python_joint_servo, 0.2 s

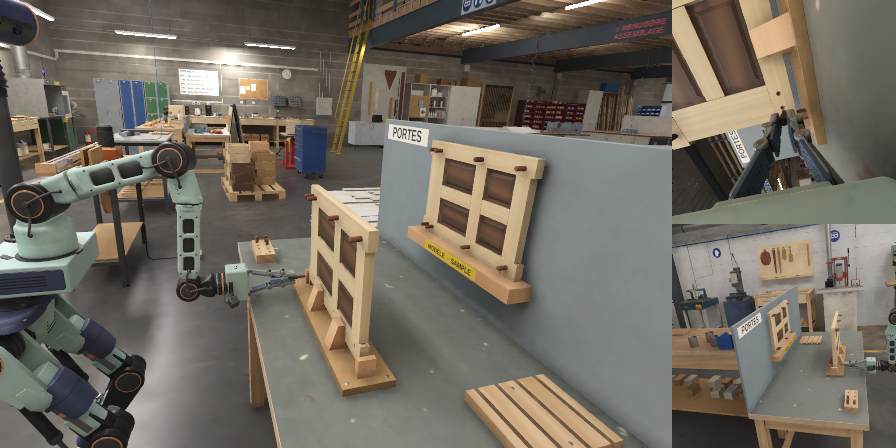R joints 10 67 -7 115 -13 -93 -84, 662 -106 62, 100 1 0, 0 0 -100, 12. Torso joints 324. Base. Camera 463 -1147 564, 30 91 -30, 95 -30 4
arm.servo_j([0.175, 1.164, -0.123, 2.012, -0.228, -1.626, -1.467])
arm.gripper.move(0.012)
torso.move(0.324)
base.move(0.000, 0.000, 0.000)

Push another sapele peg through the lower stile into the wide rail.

arm.servo_j([0.169, 1.162, -0.121, 1.973, -0.222, -1.586, -1.460])
arm.gripper.move(0.000)
